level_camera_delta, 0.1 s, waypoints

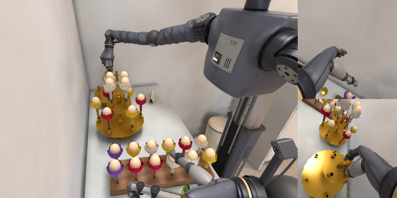R -243 436 1059, 0 100 0, -9 0 -100, 20, tips 15 28 124, 24 64 125, 6 63 126, -10 43 56, -22 42 51. L 23 284 197, -74 16 65, 67 10 74, 96, tips 15 12 123, 21 -106 124, 4 -106 125, -13 -107 122, -28 -104 102. Base. Camera 691, 2 53 85, 100 -3 0

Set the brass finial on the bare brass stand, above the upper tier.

R500508499500500500486t501515496i499493498m500493497r500500500l500499501 L500500500 B501500500
